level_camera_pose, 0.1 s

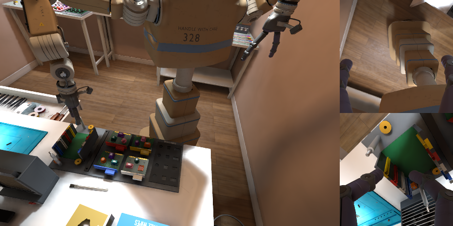R -352 545 444, -10 99 -9, 65 -1 -76, 37, tips 0 -27 145, 0 26 147. L 381 251 588, 0 100 0, -93 0 -38, 126, tips 0 75 146, 0 -74 147. Base. Camera 689, 8 72 69, 99 -11 0
R412636361490599491565499424037t500500500i500500500 L595563397500600500407500462126t500500500i500500500 B500500500

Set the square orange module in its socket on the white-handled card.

R407639352494599487588499452036
